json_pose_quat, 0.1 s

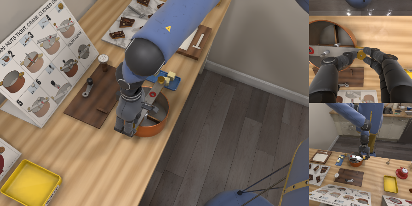R 697 104 114, -1 0 -100, -5 100 0, 16, tips 0 -21 177, 15 16 179, -15 19 178. Camera 467 454 901, 22 -50 -84, -86 -50 7
{"arm": {"position": [0.697, 0.104, 0.114], "rotation": [0.003, 0.023, -1.000, -0.001], "gripper": 0.016, "thumb": [0.000, -0.021, 0.177], "index": [0.015, 0.016, 0.179], "middle": [-0.015, 0.019, 0.178]}}

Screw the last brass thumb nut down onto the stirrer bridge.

{"arm": {"rotation": [0.003, -0.063, -0.998, -0.002], "gripper": 0.000, "thumb": [0.000, -0.004, 0.170], "index": [0.015, 0.005, 0.174], "middle": [-0.015, 0.005, 0.174]}}
